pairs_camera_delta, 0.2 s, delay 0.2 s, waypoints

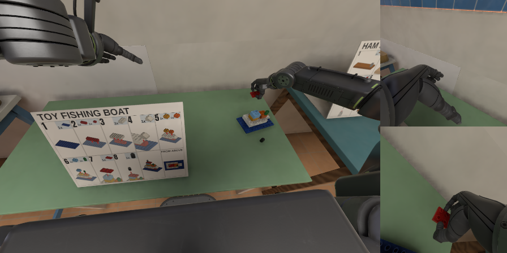R 328 -162 651, 0 55 83, -18 -82 55, 17, tips 14 19 91, 14 59 91, 5 37 54, -8 35 49, -18 34 44. L -166 -187 332, 46 -11 88, 79 50 -35, 81, tips 13 10 103, 18 -89 104, 3 -89 105, -11 -90 102, -24 -88 86. Base. Camera 535, 0 -56 -83

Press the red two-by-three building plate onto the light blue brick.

R: position x=-20 y=+73 z=-79 rotation rx=-0.6 ry=-3.1 rz=-4.5 grip=-15 thumb thumb_x=+0 thumb_y=+3 thumb_z=-1 index index_x=+1 index_y=-5 index_z=-1 middle middle_x=+0 middle_y=+0 middle_z=+0 ring ring_x=+0 ring_y=-1 ring_z=+0 little little_x=+0 little_y=+0 little_z=+0 | L: position x=+1 y=-1 z=+0 rotation rx=+0.1 ry=+0.0 rz=-0.1 | base forward=+1 left=+0 turn_left=+0.0
